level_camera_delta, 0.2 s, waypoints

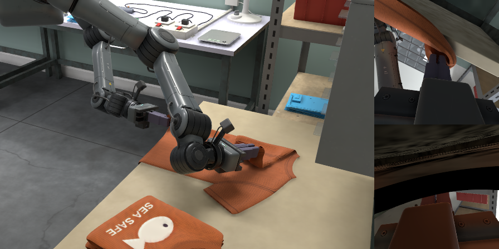R 191 564 917, 80 22 56, -58 0 82, 7. L -39 598 1130, 81 -5 -59, 58 22 78, 4. Base. Camera 1366, 2 47 88, 100 -4 0

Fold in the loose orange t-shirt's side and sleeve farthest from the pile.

R499500498500500500504 L498500500500500500507 B500500500
